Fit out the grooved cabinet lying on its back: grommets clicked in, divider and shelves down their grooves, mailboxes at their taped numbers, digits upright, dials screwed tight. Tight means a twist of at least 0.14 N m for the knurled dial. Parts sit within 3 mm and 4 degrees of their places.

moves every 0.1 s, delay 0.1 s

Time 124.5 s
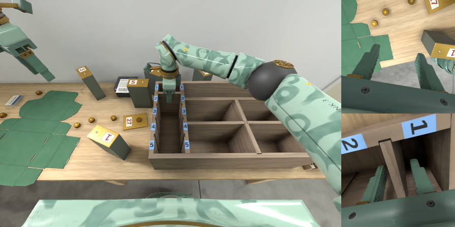C555 R499608347501600501498499600040e560550307 L405559324501600500589500454058e371523263 E500554

R501467499
R502454498
R507452496500501499500
R523464491500507499500e525483499
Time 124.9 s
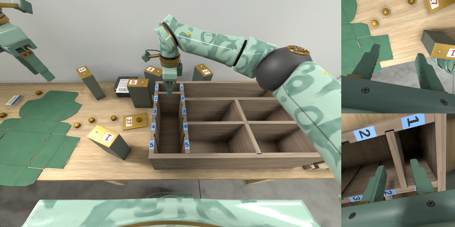C555 R500593347501600501498499600040e561542308 L405559324501600500589500454058e371523263 E500554

R540480486500513500500
R550493483499516500500
R554499481499516500500
R553501480499516500500
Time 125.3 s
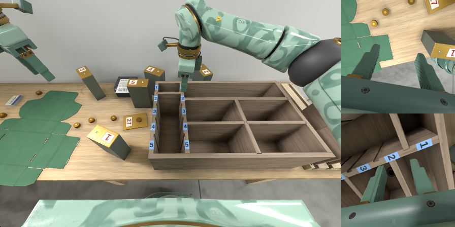C555 R517585341501600501517499599040e577538307 L405560324501600500589500454058e371523263 E500554

R552501480499516499500
R553502481499516499500e547508477
R553502481499516500500
R553502481499516500500
